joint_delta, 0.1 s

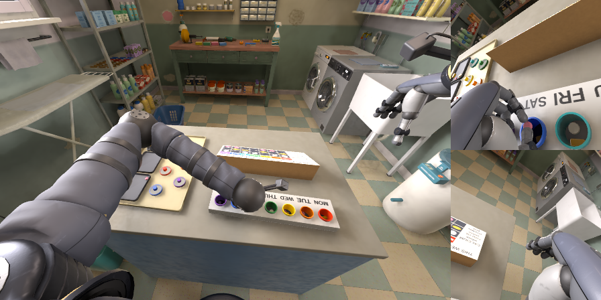R joints 92 45 -57 101 -112 101 -133, 568 -223 340, 0 0 -100, 100 0 0, 96, tips 15 -12 123, 21 106 124, 4 106 125, -13 107 122, -28 104 102. L joints 87 25 -107 124 52 -104 137, 431 98 45, 0 0 -100, -81 -58 0, 2, tips 18 -34 106, 18 -57 107, 7 -45 63, -10 -43 56, -22 -42 51. Torso joints 660. Base. Head 20 42. Camera 129 27 558, 70 25 -67, 34 -94 0

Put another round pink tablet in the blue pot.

R499501500501500499500500 L495500498498496502501498t501495498i501504498m500500500r500500500l500500500 B500500500
